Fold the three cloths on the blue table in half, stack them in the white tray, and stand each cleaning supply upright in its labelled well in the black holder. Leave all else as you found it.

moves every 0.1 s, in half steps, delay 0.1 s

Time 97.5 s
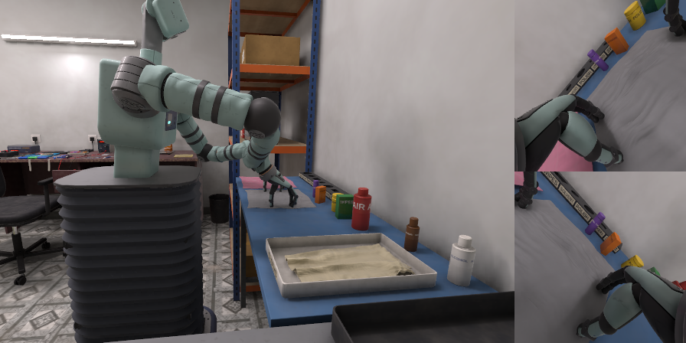C511 R522574480502600501599498510058t512502605i517571607m503574605e502499409 L518574531502600500400502491055t512496605i517430606m504427605e437541575

Lt501486499i500504499m500503500
Ri500497499 Lt501485498i500506499m500506499
Rt501516499 Lt501484498i500506499m500506499
Rt501517499i500497499m500498499 Lt501484498i500506499m500507499
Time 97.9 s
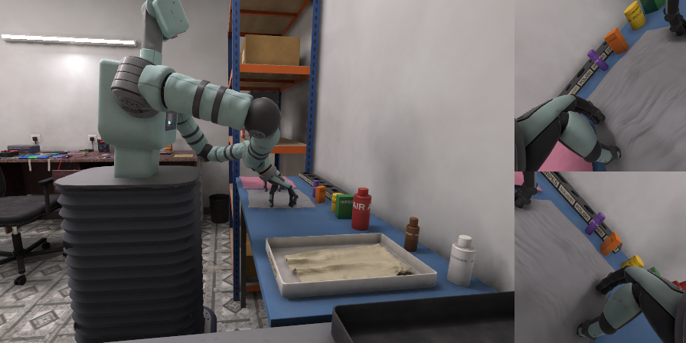C511 R522574480502600501599498510055t512503605i517569606m503573605e502499409 L518574531502600500400502491044t512490604i517436605m504432605e437541575

Rt502518499i500497500m500496500 Lt501486499i500505500m500506500
Rt502519499i500496500m500495500 Lt501491499i500503500
Rm500496500 Lt501491499i500503500m500504500
Rt502520498i500496499m500496499 Lt501494499
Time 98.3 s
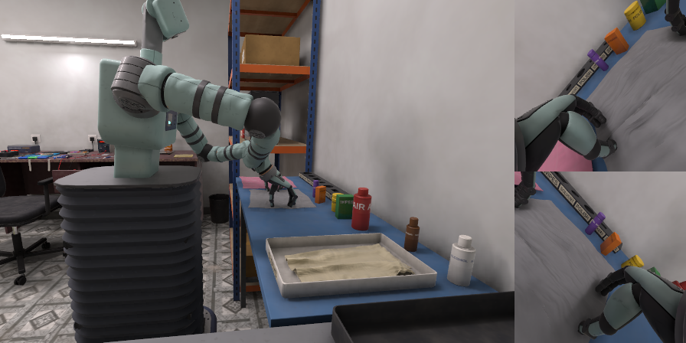C511 R522574480502600501599498510049t512505604i517565606m504569605e502499409 L518574531502600500400502491029t512482604i517441605m504438604e437541575

Rm500496499 Lm500502500
Rt502520498i500497499
Rt502519498i500497500m500496500 Lt501491499i500503500m500503500
Rt501501500i500499501m500500501 Lt501488498i500505499m500504500
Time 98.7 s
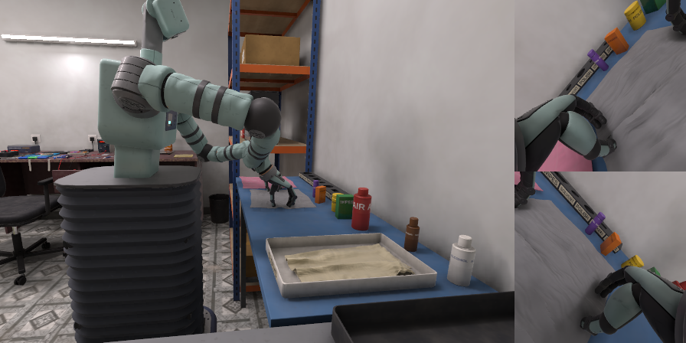C511 R522574480502600501599498510038t512512604i517561605m504564604e502499409 L518574531502600500400502491026t512481604i517443605m504441604e437541575

Ri500498501m500497501
Rt501501500i500501500m500499501 Lt501492499m500503500
Rt501508500i500497499m500499500 Lt500497500i500500501
Rt501515499i500494499m500498500 Lt500500501i500499501
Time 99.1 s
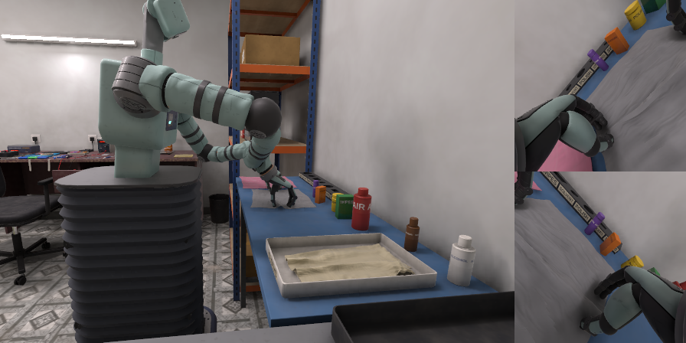C511 R523574480502600501599498510039t512509604i517560605m504562605e502499409 L518575531502600500400502491015t513474603i517447604m504445604e437541575

Rt501518498i500492498m500497499 Li500498501
Rt501518498 Lt500501501
Rt502518497i500496499m500497499 Lm500501501
Ri500497500 Lt500502501
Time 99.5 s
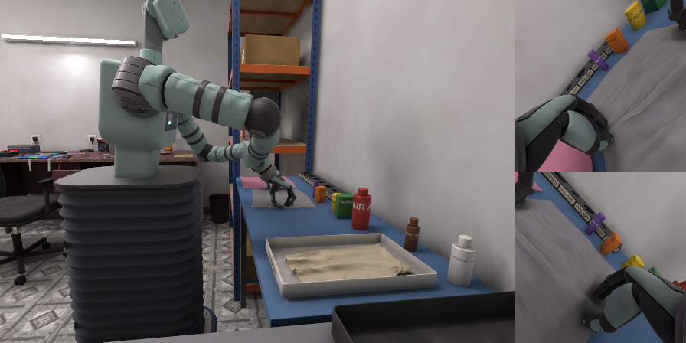C511 R522574480502600501599498510028t512515604i517552603m504559604e502499409 L518574531503600500400503491015t513473604i517446605m504446605e436541575

Rt501500500i501507502m500500501
Rt500501501
Rt500501501
hold
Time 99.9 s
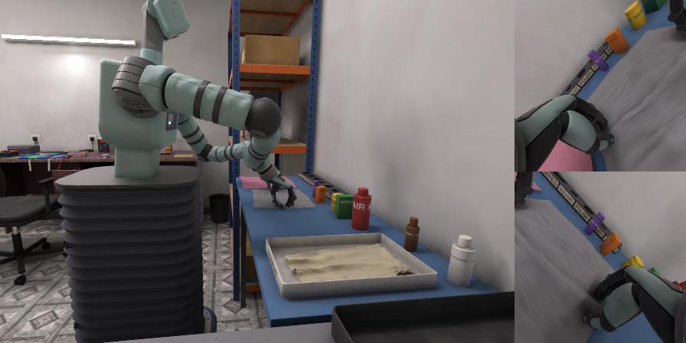C511 R523574480502600501599498510029t512517604i518558605m504559605e502499409 L518574531502600500400502491015t513474604i517445605m504446605e437541575

R500498500500500500500t500503500 L500498500
Rt501504500
Li500501500
R499498497t501504500
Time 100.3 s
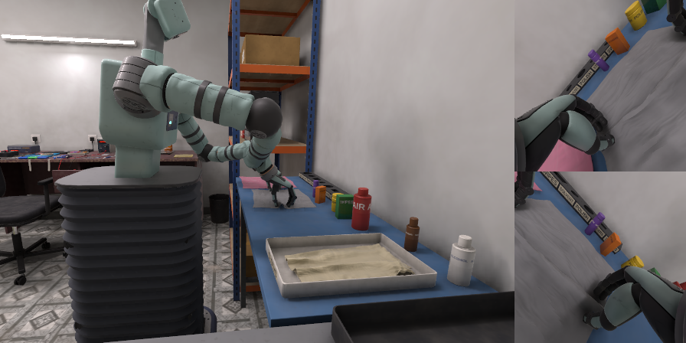C511 R523574480502600501599498510029t512517605i518559605m504560605e502499409 L519574531502600500400502491016t513474604i517445605m504447605e437541575

hold
Rt501504500 L498498499
R501496498 L498496499
R501494498i500501500 L498492499t499502500i500499500m500499500
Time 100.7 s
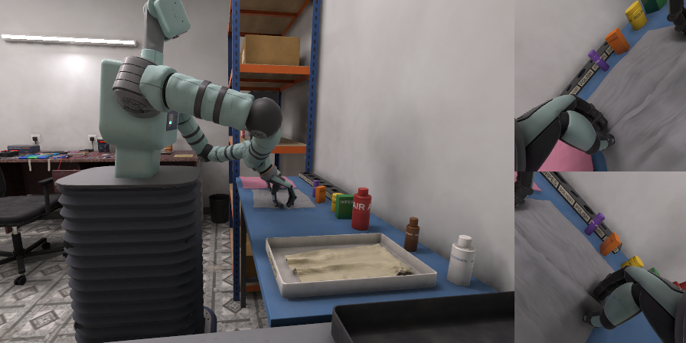C511 R523574480502600501599498510027t513519605i518559605m504560605e502499409 L519574531502600500400502491015t513474604i517446605m504446605e436541575

R498492499t500502500 L498490499m500498500
R498490499t500499500 L498488499500500500500t500502500i500498500
R498492499t500498500 L498490499
R498494499 L499492497499500502500t500502500i500498500m500498500
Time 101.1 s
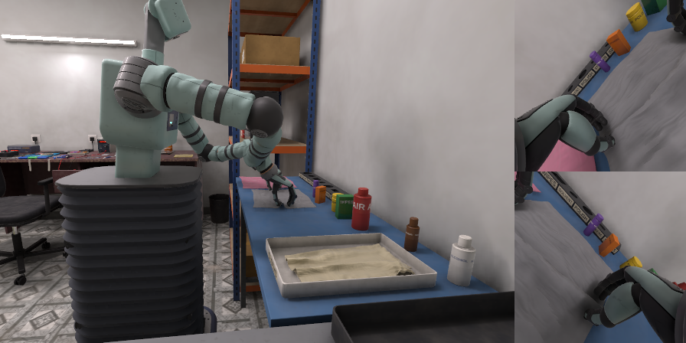C511 R523573480502600501599498510027t513520605i518560605m504560605e502498409 L519573531502600500400502491019t513476604i517445605m504445605e437540575

R498494499t500495500i500503500m500503500 Lt500504500i500496500m500496500
Rt500499500i500501500m500501500 L500496500t500502500i500498500m500498500
R503496499t500494500i500505500m500506500 L502496501t500507500i500494500m500494500
R504496499t500499500i499500500m500501500 L503496499t500502500i500499500m500498500
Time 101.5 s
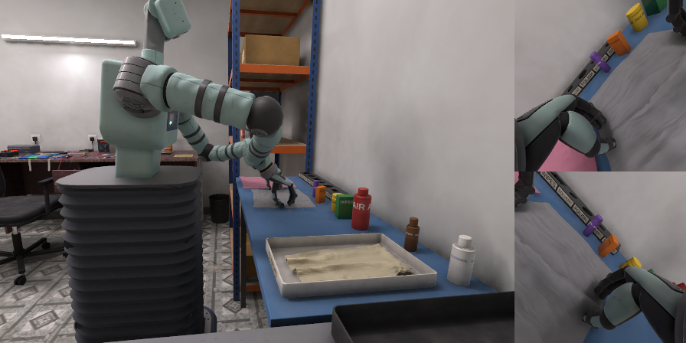C511 R524572480502600501599498510032t513517605i518562605m504562605e502498409 L519572531501600500400501491026t513480604i517441605m504441605e437540575

R504496499t500494500i499506500m500506500 L503496499t500507500i500494500m500494500
R502498501t500495500i500505500m500505500 L503496499t500506500i500494500m500494500
R502498501
L500498500
